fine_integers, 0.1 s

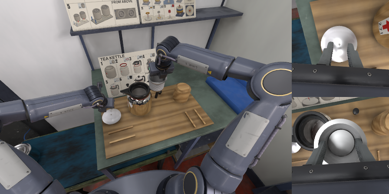R 554 -168 290, 38 2 -92, 6 -100 0, 61. L 538 124 127, 42 -6 -91, -16 -99 0, 29. Base. Head -10 48. Camera 51 -14 719, 66 -12 -74, -18 -98 0
55415,-16807,29035,-30660,-850,-6143,6113,53770,12382,12724,30273,-2418,6693,2917,0,0,0,-1810,8327

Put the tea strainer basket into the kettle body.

55797,-15869,29064,-30660,-848,-6151,8011,53757,12359,12734,30279,-2419,6693,2917,3,-1,1,-1823,8324
